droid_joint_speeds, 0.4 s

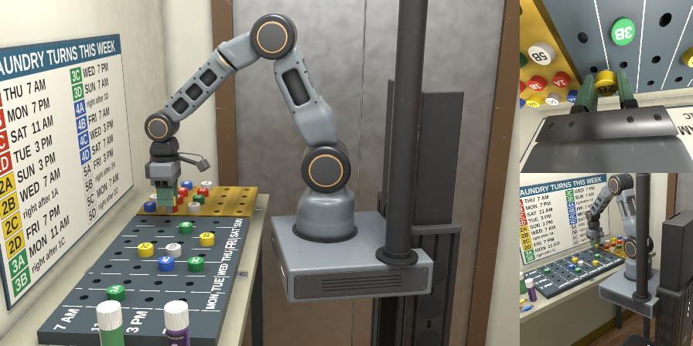R joints 14 16 117 0 47 -3, 439 -93 95, 0 0 -100, 19 98 0, 32. Torso joints 540. Base. Camera 328 1158 540, -9 -95 -29, -99 10 -2

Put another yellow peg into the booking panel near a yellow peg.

[-0.54, 0.25, -0.37, 0.00, 0.12, 0.54, 1.00, 0.000, 0.000, 0.000, 0.000]
